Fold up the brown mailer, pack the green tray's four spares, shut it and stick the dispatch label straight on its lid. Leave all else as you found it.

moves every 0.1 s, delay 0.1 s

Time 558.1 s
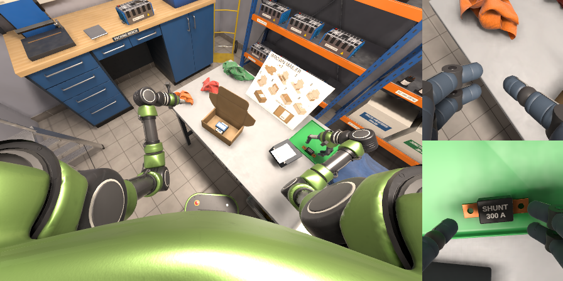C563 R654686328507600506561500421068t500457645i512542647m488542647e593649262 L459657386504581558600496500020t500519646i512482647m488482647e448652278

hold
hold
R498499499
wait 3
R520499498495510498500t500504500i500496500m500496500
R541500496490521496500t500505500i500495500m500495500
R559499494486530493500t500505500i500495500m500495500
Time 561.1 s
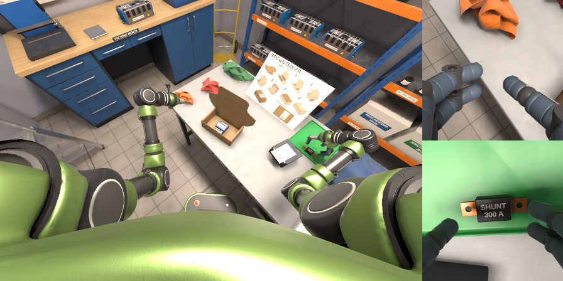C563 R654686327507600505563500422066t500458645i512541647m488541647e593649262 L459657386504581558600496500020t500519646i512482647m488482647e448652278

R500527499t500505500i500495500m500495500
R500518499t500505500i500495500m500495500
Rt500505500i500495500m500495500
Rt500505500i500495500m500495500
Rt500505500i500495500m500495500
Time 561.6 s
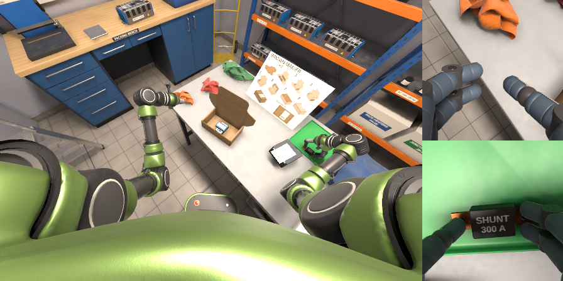C563 R654695327507600505562500422051t500465645i512534647m488534647e591650261 L459657386504581558600496500020t500519646i512482647m488482647e448652278

Rt500505500i500495500m500495500
Rt500505500i500495500m500495500
R499500500t500499500i500494500m500495500
Rt500499500i500499500m500495500
Rt500505499i500496499m500497499
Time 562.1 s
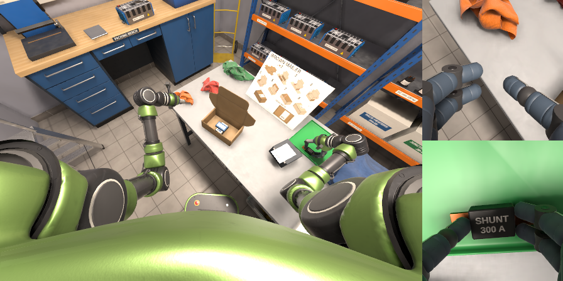C563 R655695327507600505562500422042t500470646i512528647m488530647e592650261 L459657386504581558600496500020t500519646i512482647m488482647e448652278

Rt500512498i500493498m500494499
Rt500516496i500490497m500490498
R499496499
R500490499i500488497m500490498
R499474499500499501500
R499456499
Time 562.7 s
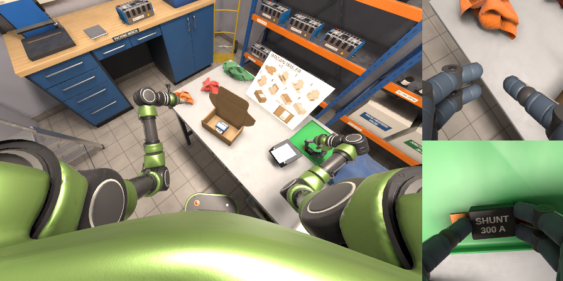C563 R654694327507600505562500422039t500472645i512528647m488528646e591650261 L459657386504581558600496500020t500519646i512482647m488482647e448652278

R497442500501500499500
R490438501502502497500
R467447503504501495500
R441461505505498494500
R415476504505495495500
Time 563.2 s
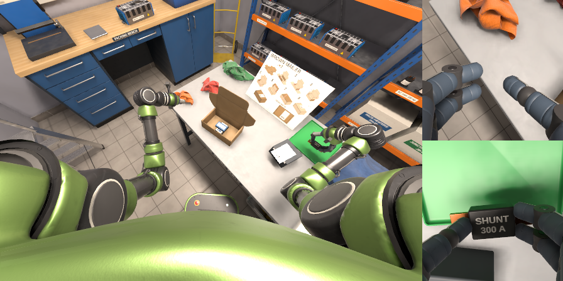C563 R650675328510599508562500422039t500472645i512528647m488528646e592649262 L459657386504581558600496500020t500519646i512482647m488482647e448652278

R399487503504492496500
R395495505502491499500
R398500509500491501500
R401503516498492502500
R402506521497493501500
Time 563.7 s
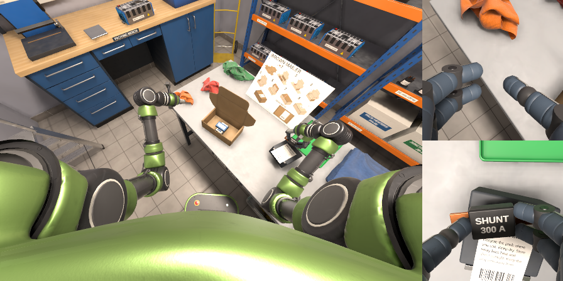C563 R614670332513598512569500428039t500472645i512528647m488528646e573656253 L459657386504581558600496500020t500519646i512482647m488482647e448652278

R400506523498495500500
R398505523499496498500
R398503521502496497500
R399501518504496497500
R405499513506497497500
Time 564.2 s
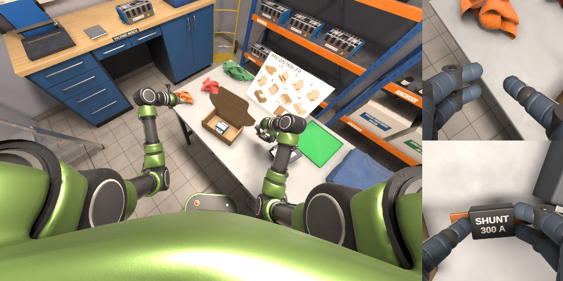C563 R576672341515598510574496433039t500472645i512528647m488528646e564657248 L459657386504581558600496500020t500519646i512482647m488482647e448652278

R411498513508497498500
R418497521509498500500
R423496534508498501500
R425497553506498501500
R428500564
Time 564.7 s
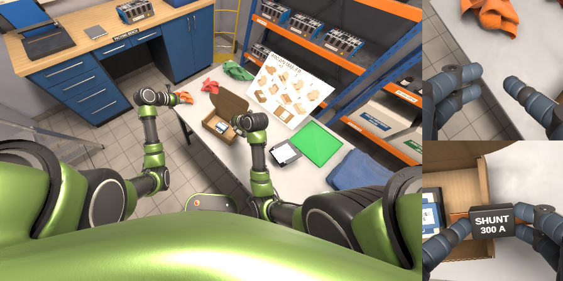C563 R543672350517597520576500435039t500472645i512528647m488528646e561657250 L459657386504581558600496500020t500519646i512482647m488482647e448652278

R440511556498499502500
R457523539493500503500
R473530518490500506500
R485531504490500508500
R493526499493500508500
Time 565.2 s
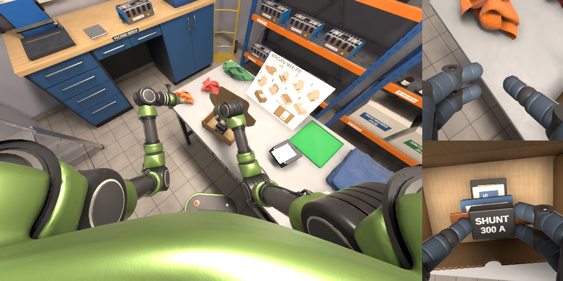C563 R525678366514598514576499435039t500472645i512528647m488528646e554652268 L459657386504581558600495500020t500519646i512482647m488482647e449652277

R498520498496500505500
R500512499
hold
hold
hold
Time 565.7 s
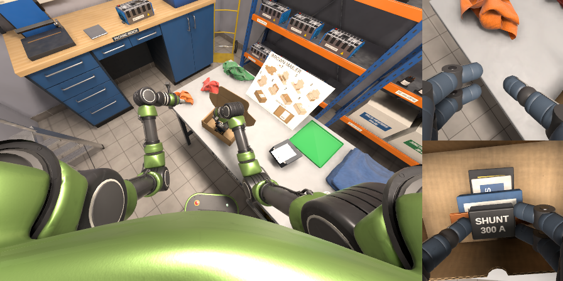C563 R523685366508599509576500435039t500472645i512528647m488528646e554652269 L459657386504581558600495500020t500519646i512482647m488482647e448652277

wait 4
R501500499
hold
hold
R501500499t500507499i500494499m500495499 L494509482499498500500
R501500499t500499500i500499500m500499500 L487520465497496500500
R501498499t500498500i500502500m500502500 L481530445495494499500
R501494498501500500500t500498500i500503500m500503500 L479534434494493499500
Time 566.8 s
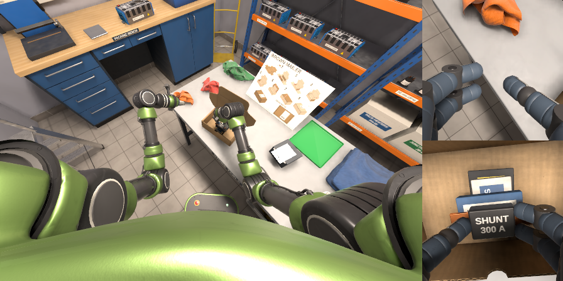C563 R523685366508599509576500435040t500471645i512528647m488528647e554652268 L457659382503582557600495501020t500519646i512482647m488482647e448653273

R502486500504500497500t500497500i500504500m500504500 L481532431494493499500
R504478503507500495500t500493500i500508500m500507500 L484527436495493499500
R505472504508500493500 L490518455
R505469503509498494500i500505500 L495509474498497500500
R503467491510487499500
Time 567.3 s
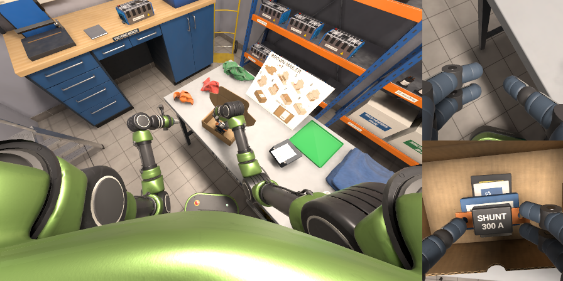C563 R524680367512598514576500435054t500464645i512535647m488535647e554652269 L450671359500585552599494510020t500519646i512482647m488482647e451657251

R501465477511474505500 L500501496
R498458462515461510500m500501500
R494449453520454514500
R490441448526452515500
R488439449528455514500
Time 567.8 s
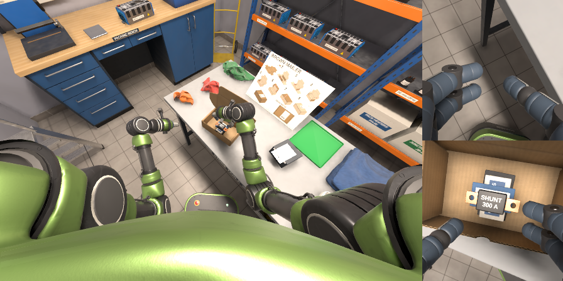C563 R524665359499595533592514464057t500462645i512537647m488537647e558655260 L450672357499586551599495511020t500519646i512482647m488482647e452657248

R490453461522468511500
R494471477513481507500
hold
hold
hold
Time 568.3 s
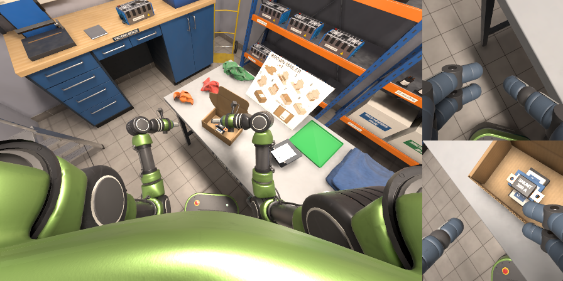C563 R520649347470582550595529509057t500462645i512537647m488537647e561657250 L450672357499586551599495511020t500519646i512482647m488482647e452657249

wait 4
R500500499
hold
L501499499
hold
hold
R500497499 L500497499
R500491499e500491500 L500491499e500492501
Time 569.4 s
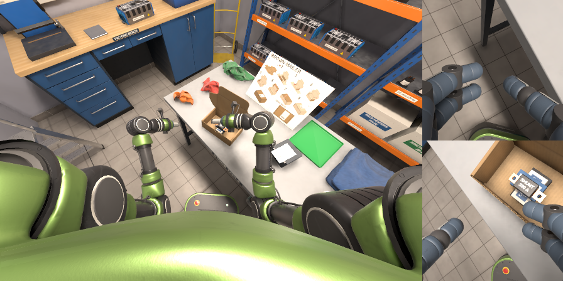C563 R520649346469581549595530510057t500462645i512537647m488537647e561657249 L450672357499586551599495511020t500519646i512482647m488482647e452657249

R500481499e500482501 L500482499e500482502
R500472499e500474501 L500472499e499474502
R500465498e500471503 L500465499e499471503
R500465498e500470503 L500465499e499471503
R500468499e500471502 L501468499e499471502
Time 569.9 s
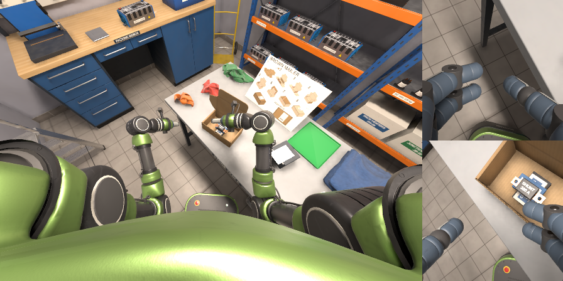C563 R520648346469581549595530510057t500462645i512537647m488537647e561657250 L450671357499586551599495511020t500519646i512482647m488482647e452657249

R500472499e500471500 L501472499e500471501
R500479499e500473496 L501479499e500472498
R501487499 L500487499
hold
hold
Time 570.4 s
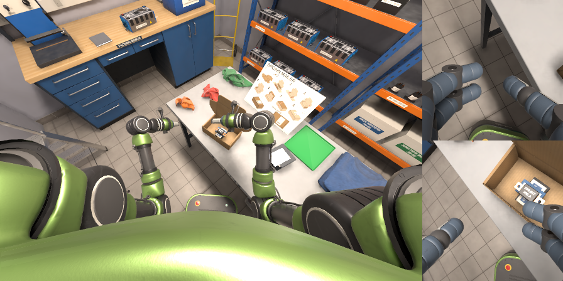C563 R520649346469581549595530510057t500462645i512537647m488537647e561657249 L450671357499586551599495511020t500519646i512482647m488482647e452657249

hold
hold
B500502498
B502508490
B505518478
B509529465
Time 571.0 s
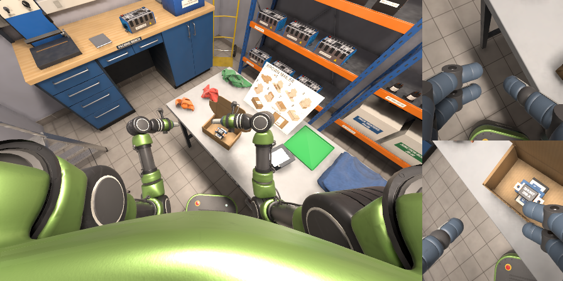C563 R519649347469581549595530510057t500462645i512537647m488537647e560657249 L449671357498586551599495512020t500519646i512482647m488482647e451657249

B512539453
B515548442
B517555433
B519559427
B521562423
